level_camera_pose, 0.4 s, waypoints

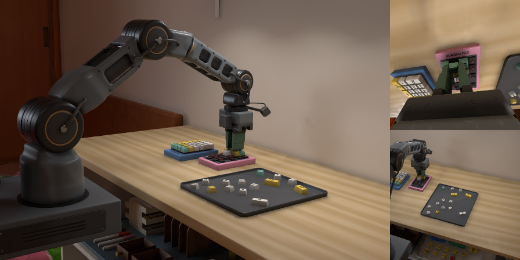R 124 356 1487, 0 100 0, 57 0 -82, 17. Base. Camera 407, 0 21 98, 100 -2 0
R531589622500600500557500418017 B500500500

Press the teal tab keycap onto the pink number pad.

R531589622500600500557500418032
